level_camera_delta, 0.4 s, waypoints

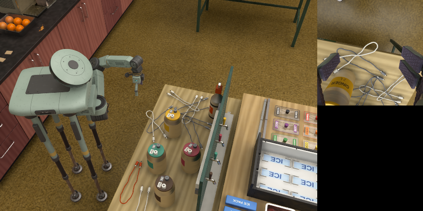R -208 1556 1551, -4 100 -1, 13 2 99, 107. Base. Camera 1822, -3 75 67, 100 4 0

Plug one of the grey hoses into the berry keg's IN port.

R615510400499546517443 B500500500
